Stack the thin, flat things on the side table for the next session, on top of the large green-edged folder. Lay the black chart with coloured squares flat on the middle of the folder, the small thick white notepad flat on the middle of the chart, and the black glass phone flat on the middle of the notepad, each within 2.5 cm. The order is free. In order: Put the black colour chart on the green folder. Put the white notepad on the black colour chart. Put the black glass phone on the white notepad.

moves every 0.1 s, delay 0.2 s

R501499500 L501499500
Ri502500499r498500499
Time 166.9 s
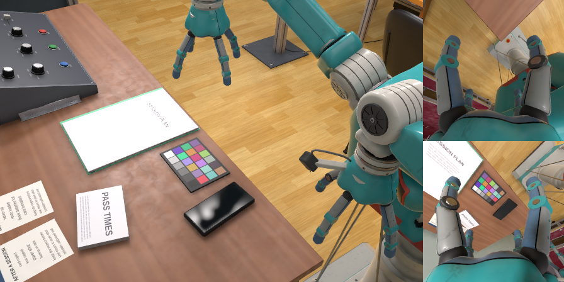C543 R501611428500600500553500415126t500427623i572500623m500572623r428500623e535587483 L560632344500600499447501585126t500573623i573500623m500427623r427500623e596591284

Ri509500496r491500496
Ri512500494r488500494
Ri520500487r480500487
hold
Ri511500492r489500492
Ri505500496r495500496
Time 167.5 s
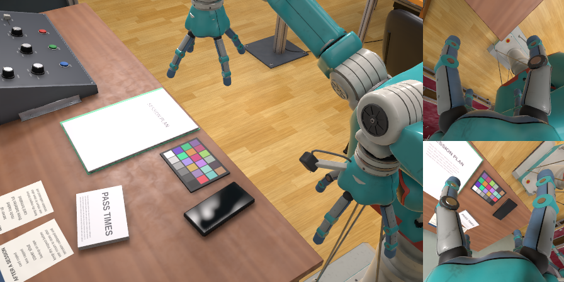C543 R501611427500600500553500415126t500427623i591500613m500572623r409500613e535587483 L560632344500600499447501585126t500573623i573500623m500427623r427500623e596591284

Ri502500498r498500498
hold
R500501500500499500500i502500498r498500498
R499506499500497500500
R498516497500494500500
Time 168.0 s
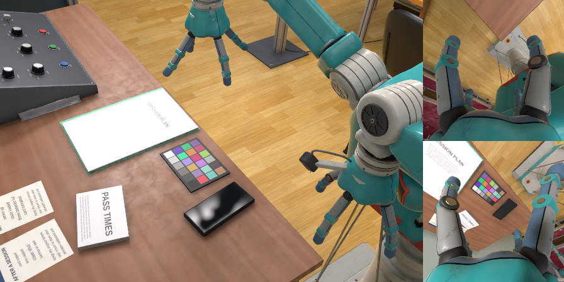C543 R501612427500600500554500416126t500427623i593500611m500572623r407500611e535587483 L560632344500600499447501585126t500573623i573500623m500427623r427500623e596591284

R496526495500491500500e493514503
R495535494500488500500i503500497r497500497
R493542493500486500500 L500498501
R493544491499485500500
R494544491499485500500
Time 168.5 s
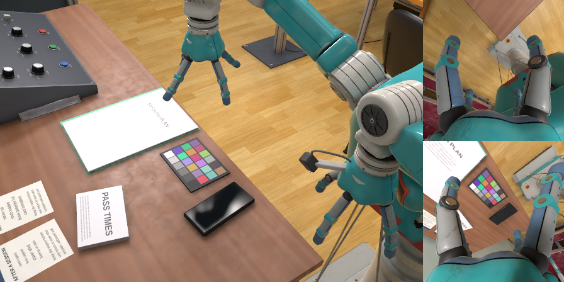C543 R498627424500600501568500427126t500427623i594500610m500572623r406500610e532593484 L559632344500600499447501585126t500573623i573500623m500427623r427500623e596591284

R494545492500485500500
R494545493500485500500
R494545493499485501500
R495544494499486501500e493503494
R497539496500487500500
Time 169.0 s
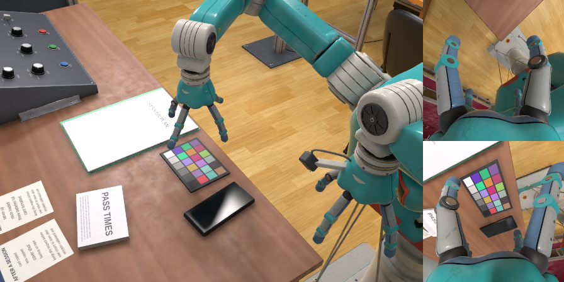C543 R494652420500600500586500449126t500427623i594500610m500572623r406500610e528597483 L559631344500600499447501585126t500573623i573500623m500427623r427500623e596591284

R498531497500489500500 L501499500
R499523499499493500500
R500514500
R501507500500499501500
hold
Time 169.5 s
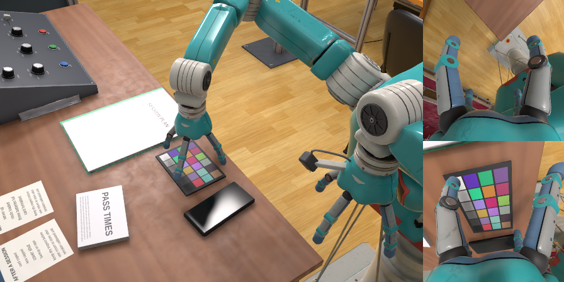C543 R493668418500600500593499463126t500427623i594500610m500572623r406500610e525599480 L559632344500600499447501585126t500573623i573500623m500427623r427500623e596591284

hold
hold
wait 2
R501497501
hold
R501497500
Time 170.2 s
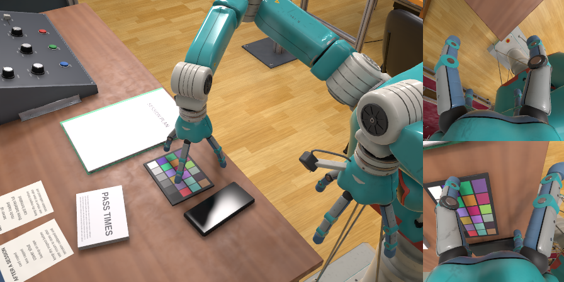C543 R493669418500600500593500463126t500427623i594500610m500572623r406500610e525599480 L559632344500600499447501585126t500573623i573500623m500427623r427500623e596591284

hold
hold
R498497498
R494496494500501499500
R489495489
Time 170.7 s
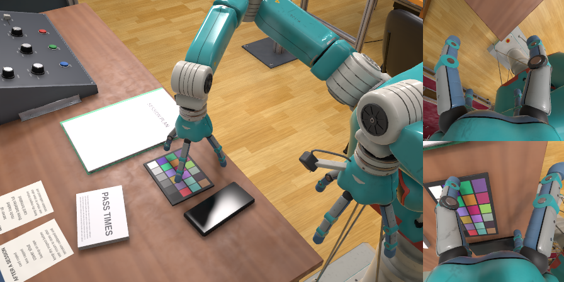C543 R492668418500600500593500463126t500427623i594500610m500572623r406500610e525598480 L559632344500600499447501585126t500573623i573500623m500427623r427500623e596591284

R484494485500502500500
R483496483
R485499484
R489500489499501501500
R493500494
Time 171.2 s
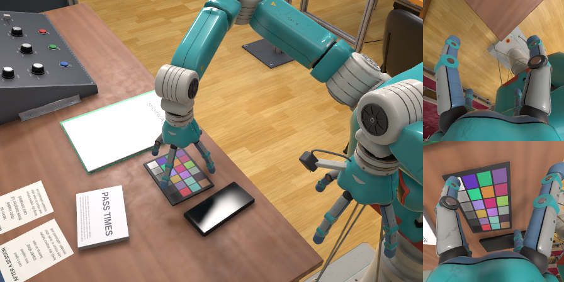C543 R485667410501600500592499461126t500427623i594500610m500572623r406500610e520596470 L559632344500600499447501585126t500573623i573500623m500427623r427500623e596591284

hold
R500499500500500500500
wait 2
R501500500
R501502501501501500500e500497497
R501503501
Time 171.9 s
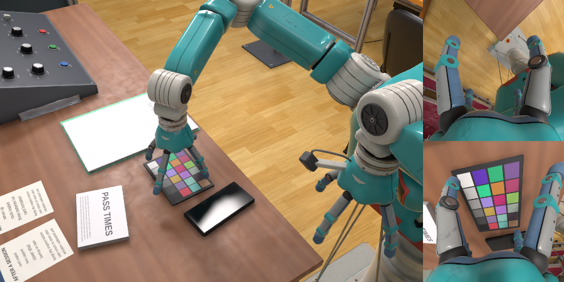C543 R483667408500600499592500461126t500427623i594500610m500572623r406500610e519596468 L559632344500600499447501585126t500573623i573500623m500427623r427500623e596591284

R501503500
R501504501
R501504501
R501503500
R501504500
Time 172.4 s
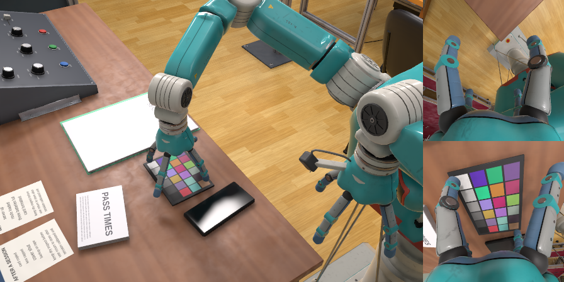C543 R483670408500600500592500460126t500427623i594500610m500572623r406500610e518596467 L559632344500600499447501585126t500573623i573500623m500427623r427500623e596591284

R501504501
R501504501
R501504501
R501499500
hold
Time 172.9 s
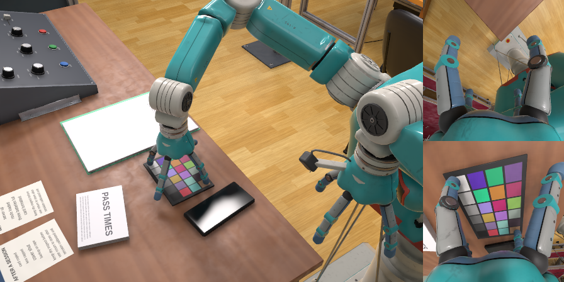C543 R483672408500600500592500460126t500427623i594500610m500573623r406500610e518597467 L560631344500600499447501585126t500573623i573500623m500427623r427500623e596591284

hold
hold
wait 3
R501499501500499500500t500501500
R501500502500498500500
R503500503500494500500
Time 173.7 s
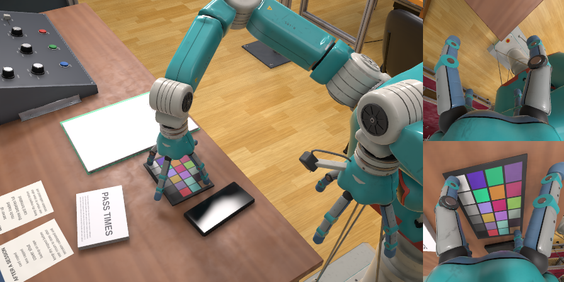C543 R483672408500600500592500460126t500427623i594500610m500573623r406500610e518597467 L559632344500600499447501585126t500573623i573500623m500427623r427500623e596591284

R505501505500490500500t500501501
R506501506500486500500
R507501508500483500500t500502501
R508501509500481500500m500499501
R509501509500481500500
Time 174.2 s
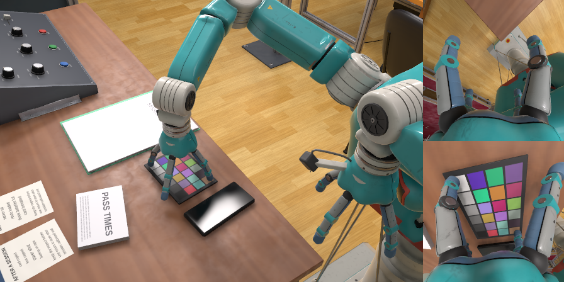C543 R485672410500600500597500476126t500427623i594500610m500573623r406500610e519598470 L560632344500600499447501585126t500573623i573500623m500427623r427500623e596591284

R509501509500481500500m500498501
R508501509500480499500
R508501509500480499500
R508501509500481500500
R509501509500481500500
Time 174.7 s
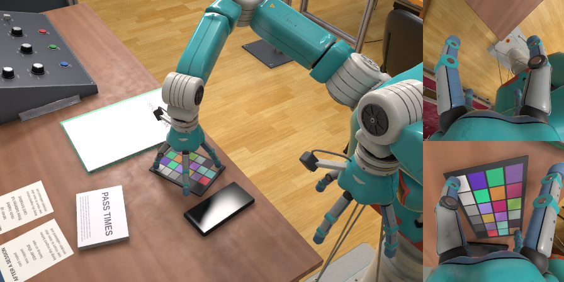C543 R489672415500600500599500511126t500427623i594500610m500573623r406500610e522599476 L560632344500600499447501585126t500573623i573500623m500427623r427500623e596591284

R508501509500480500500m500498501
R508501509500480500500
R508501509500480500500
R509501509500481500500m500497500
R508501509500481500500
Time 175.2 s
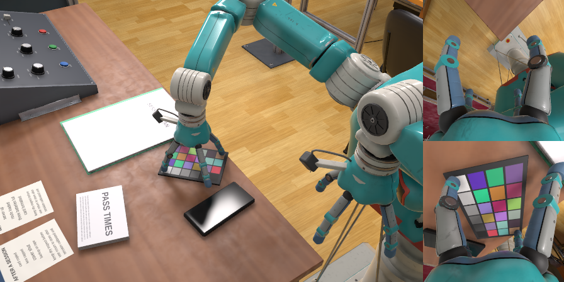C543 R493672419500600500590500544126t500427623i594500610m500574623r406500610e525601482 L560632344500600499447501585126t500573623i573500623m500427623r427500623e596591284

R508501509500480500500
R508501509500480500500
R509501509500480500500
R509501509500481500500t500503501m500497501
R508501509500481500500m500497502
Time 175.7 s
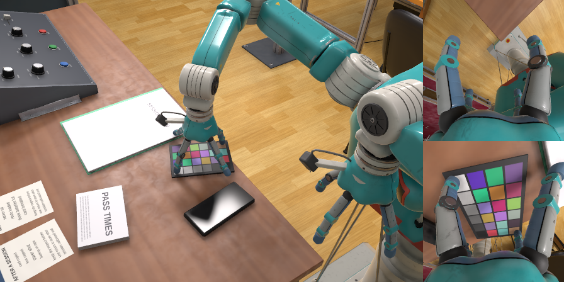C543 R497673423499600500569501572126t500427623i594500610m500573622r406500610e528603487 L560632344500600499447501585126t500573623i573500623m500427623r427500623e596591284

R508501509500481500500
R509501509500484500500
R510501511500490500500
R510502511500494500500
R509502510
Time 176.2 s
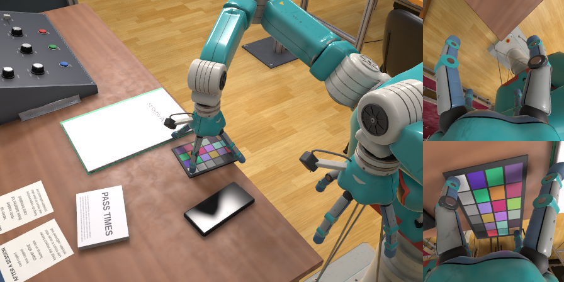C543 R501673427499600500543500590126t500427623i594500610m500573623r406500610e532605492 L560632344500600500447501585126t500573623i573500623m500427623r427500623e596591284

R506501507
hold
hold
Rm500498501
R501498501
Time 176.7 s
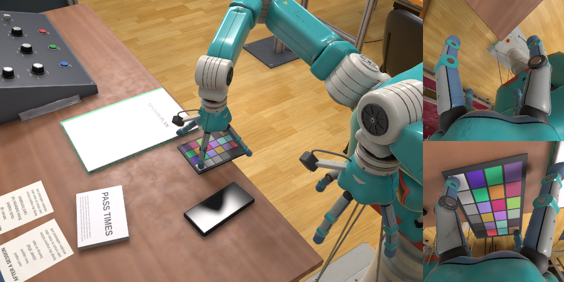C543 R504673430499600500540500592126t500427623i594500610m500572623r406500610e535606494 L560632344500600499447501585126t500573623i573500623m500427623r427500623e596591284

R501494501m500499501
R500493501499498499500t500502501
R501494501499494499500t500499500m500501500
R502495501500487500500m500501499
R504495502500481500500t500498499m500501499
R506496503500478500500
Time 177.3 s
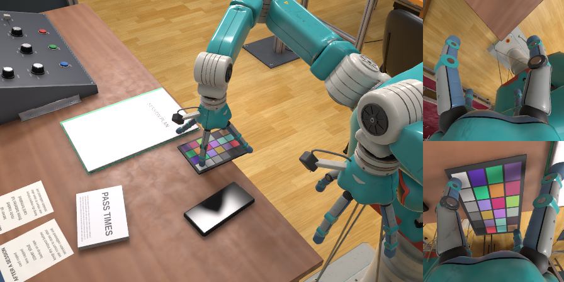C543 R504671431500600500534500594126t500429624i594500610m500572624r406500610e536607495 L559632344500600499447501585126t500573623i573500623m500427623r427500623e596591284

R507497504500477500500
R507499504500476500500
R507499504499476500500
R507499503499477500500
R507500504500477500500
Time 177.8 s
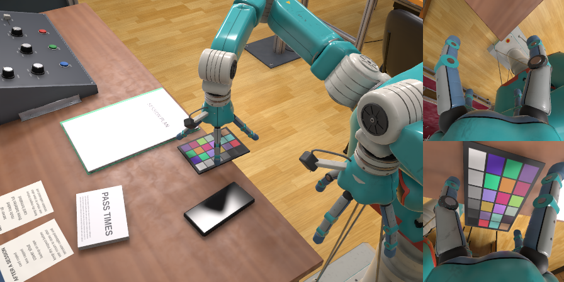C543 R507670432501600500493500600126t500427623i594500610m500572623r406500610e538608497 L559632344500600499447501585126t500573623i573500623m500427623r427500623e596591284

R507501504500477500500
R506501503500479500500
R504501502499484500500
R503501501499490500500
R502500500500495500500
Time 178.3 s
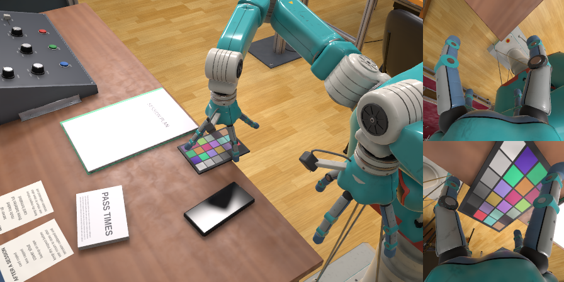C543 R510670434501600500454500589126t500427623i594500610m500572623r406500610e540608499 L560632344500600499447501585126t500573623i573500623m500427623r427500623e596591284

R501499500
hold
hold
R501500500
R501501500500501501500
R501502500
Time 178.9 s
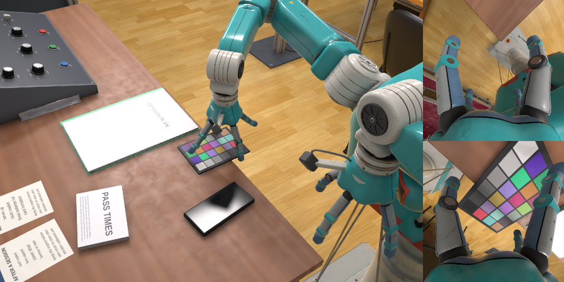C543 R511671434501600500448500585126t500427623i594500610m500572623r406500610e540608499 L559632344500600499447501585126t500573623i573500623m500427623r427500623e596591284

R501503500
R500503499
R500503500
R501503500
R501503500
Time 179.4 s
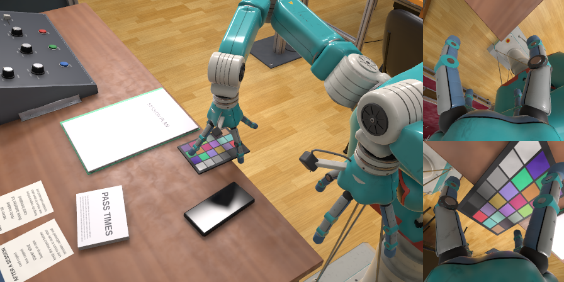C543 R511673434500600500448500586126t500427623i594500610m500572623r406500610e540608499 L559632344500600499447501585126t500573623i573500623m500427623r427500623e596591284

R501502500
hold
hold
hold
Rt500509500i502500498m500492500r498500498
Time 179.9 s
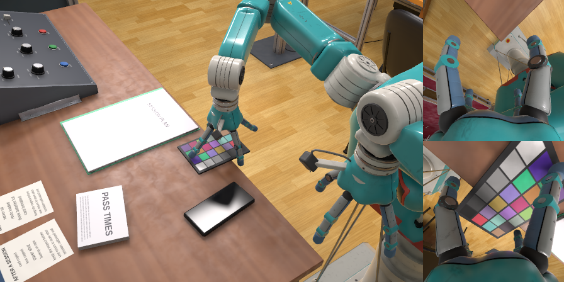C543 R511675434500600500448500586126t500427623i594500610m500572623r406500610e540608498 L559632344500600499447501585126t500573623i573500623m500427623r427500623e596591284

R500499501t500513500m500488500
Rt500512500m500489500
Rt500509500m500490500
Rt500505500m500496499
Rt500499501i502500498m500493501r498500498
Rt500505502i499500501m500484502r501500501
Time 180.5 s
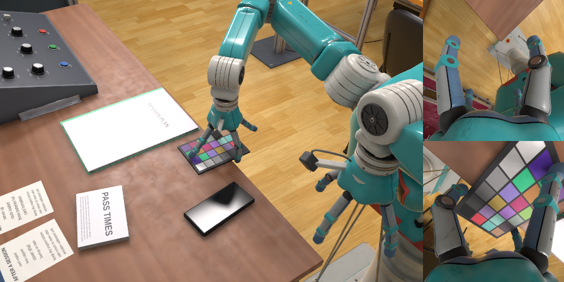C543 R511675434500600500448500586107t500441623i594500611m500561623r406500611e540608498 L559632344500600499447501585126t500573623i573500623m500427623r427500623e596591284

Rt500511502i496500503m500476501r504500503
Rt500514502i495500504m500480501r505500504
Rt500519500i495500504m500478499r505500504
Ri494500504r506500504
Rt500518500i496500503r504500503
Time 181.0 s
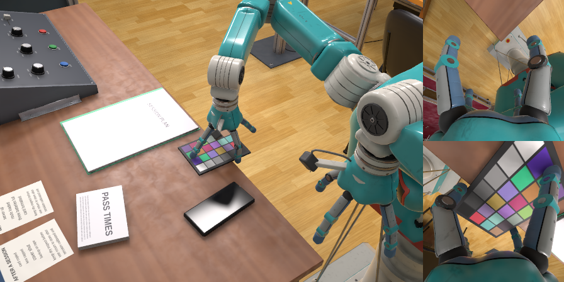C543 R511675434500600500448500586105t500439624i590500614m500557624r411500615e540608498 L559632344500600499447501585126t500573623i573500623m500427623r427500623e596591284

Rt500515501i496500503m500476499r503500502
Ri495500503r503500502
Rt500516501i496500503r501500501
R501500500
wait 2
R501494500
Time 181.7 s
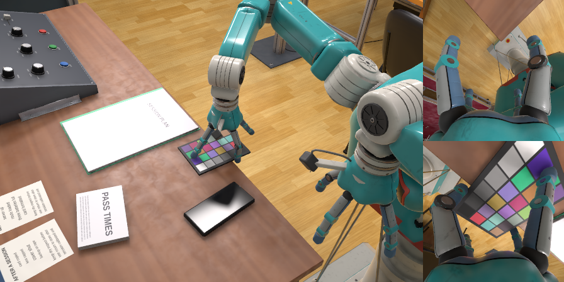C543 R511675434499600500448500586104t500440623i588500615m500558623r416500618e540609499 L560632344500600499447501585126t500573623i573500623m500427623r427500623e596591284

R500488500
R497477501
R493467503
R484463507500499501500
R474464511
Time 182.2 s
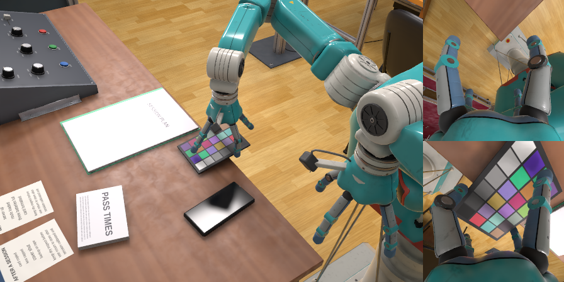C543 R509666434500600500448500586104t500440623i585500618m500558623r416500618e541608499 L559632344500600499447501585126t500573623i573500623m500427623r427500623e596591284

R465472515
R459481517500500501500
R456488519
R456493520500499501500
R455497520
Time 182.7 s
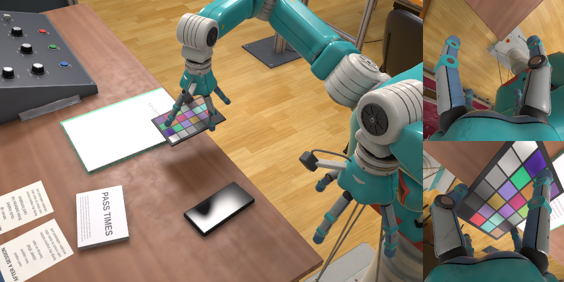C543 R491653442499600499448500585104t500440623i585500618m500558623r416500618e538606497 L559632344500600499447501585126t500573623i573500623m500427623r427500623e596591284

R455499520500499502500
R455502520e485493484
R456506520
R458510518500500502500
R462517517
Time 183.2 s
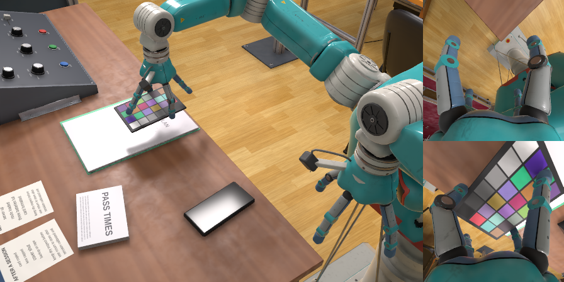C543 R466654453498600498446500584104t500440623i585500618m500558623r416500618e530604489 L559631344500600499447501585126t500573623i573500623m500427623r427500623e596591284

R472520513
R483522508
R493518504
R499511502499500501500
R501504500
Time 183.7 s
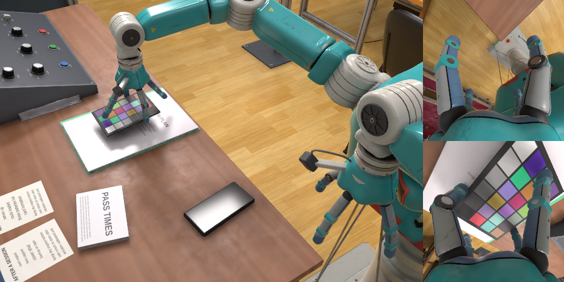C543 R453665458498600498447500585104t500440623i585500618m500558623r416500618e523605481 L559632344500600499447501585126t500573623i573500623m500427623r427500623e596591284

R501500500500500501500
hold
hold
hold
hold
hold
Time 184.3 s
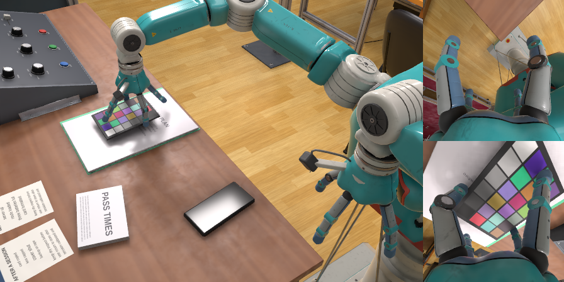C543 R453666458497600498446500584104t500440623i585500618m500558623r416500618e523606482 L559632344500600499447501585126t500573623i573500623m500427623r427500623e596591284

R501497501
hold
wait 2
R501500500
R501502500
R501503501
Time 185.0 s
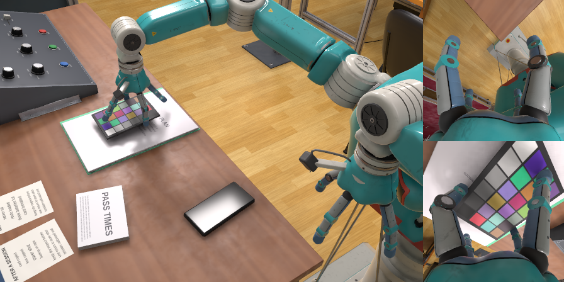C543 R453666458497600498446500584104t500440623i585500618m500558623r416500618e523606482 L559632344500600499447501585126t500573623i573500623m500427623r427500623e596591284

R501503501
R501503500
R501503500
R500504500
R500504501
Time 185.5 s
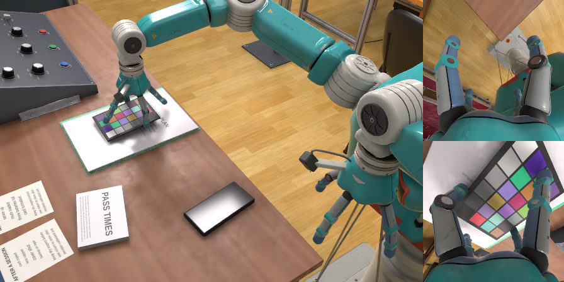C543 R453668458497600498446500584104t500440623i585500618m500558623r416500618e523606482 L559632344500600499447501585126t500573623i573500623m500427623r427500623e596591284

R501503501
R501503500
R501503500
R501504500
R501498501
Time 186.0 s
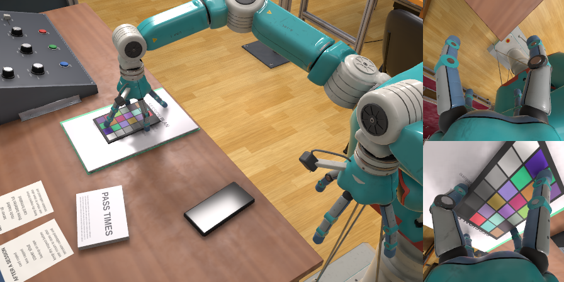C543 R453671458497600498446500584104t500440623i585500618m500558623r416500618e523607482 L560632344500600499447501585126t500573623i573500623m500427623r427500623e596591284

hold
R500499500
hold
hold
hold
